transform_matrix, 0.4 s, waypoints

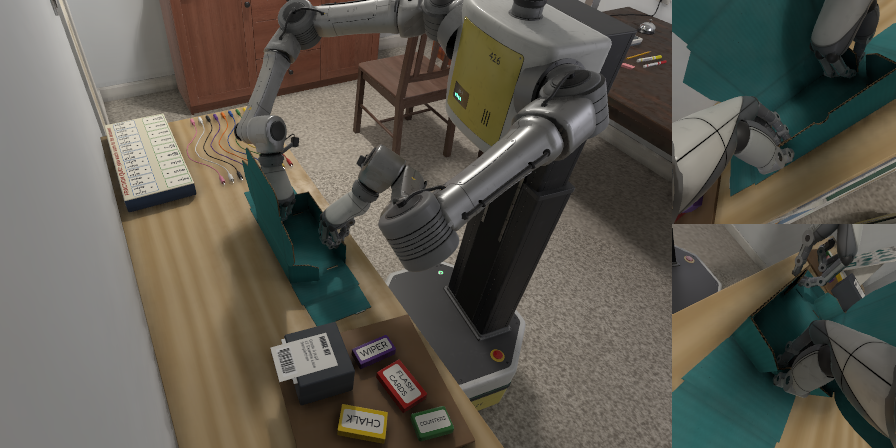R 568 -144 19, 20 -13 -97, -16 97 -16, 0, tips 17 40 134, 25 54 134, 8 53 134, -11 47 60. L 456 28 54, -6 0 -100, -99 -10 6, 4, tips 17 -43 133, 25 -65 133, 6 -62 135, -11 -47 60. Base. Camera 778 806 911, -27 -67 -69, -94 35 3
right matrix: -0.967 -0.158 0.200 0.568 -0.186 0.974 -0.130 -0.144 -0.175 -0.163 -0.971 0.019; gripper: 0.000; thumb: 0.017 0.040 0.134; index: 0.025 0.054 0.134; middle: 0.008 0.053 0.134; ring: -0.011 0.047 0.060
left matrix: 0.101 -0.993 -0.057 0.456 -0.995 -0.101 -0.001 0.028 -0.004 0.057 -0.998 0.054; gripper: 0.004; thumb: 0.017 -0.043 0.133; index: 0.025 -0.065 0.133; middle: 0.006 -0.062 0.135; ring: -0.011 -0.047 0.060
base: 0.000 0.000 0.000

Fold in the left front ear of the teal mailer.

right matrix: -0.965 -0.159 0.206 0.567 -0.189 0.973 -0.133 -0.145 -0.179 -0.168 -0.969 0.014; thumb: 0.030 0.070 0.120; index: 0.023 0.046 0.131; middle: 0.005 0.039 0.125; ring: -0.011 0.046 0.060
left matrix: 0.099 -0.994 0.048 0.452 -0.995 -0.098 0.013 0.028 -0.008 -0.049 -0.999 0.068; gripper: 0.008; thumb: 0.017 -0.042 0.132; index: 0.025 -0.068 0.132; middle: 0.006 -0.064 0.134
base: 0.000 0.000 0.001
